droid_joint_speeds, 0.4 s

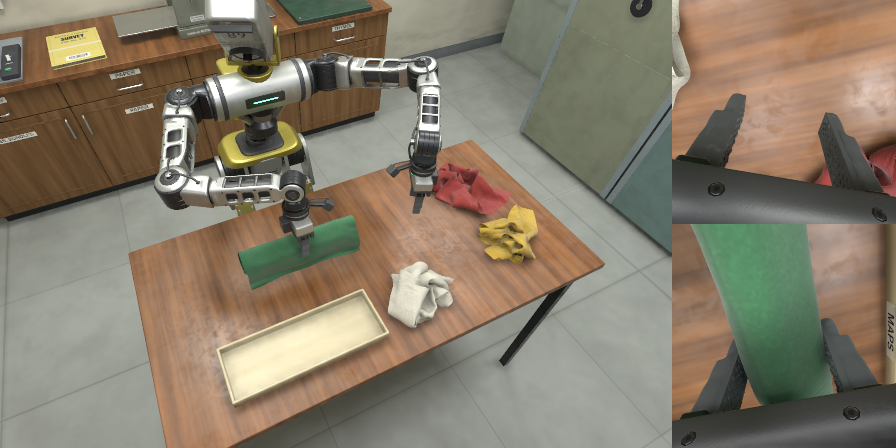R joints 83 21 -83 88 -101 93 -23, 484 -52 927, 9 0 -100, 100 0 9, 54. L joints 105 51 -107 86 -80 85 -82, 498 298 962, 0 0 -100, -91 42 0, 60. Torso joints 392. Base. Camera 1163 -265 1845, -59 28 -76, 42 91 1

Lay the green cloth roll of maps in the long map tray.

[0.00, 0.00, 0.00, 0.00, 0.00, 0.00, 0.00, 0.56, 0.00, 0.00, 0.00, 0.00, 0.00, 0.00, 0.00, 0.46, 0.000, 0.029, 0.000, 0.000]
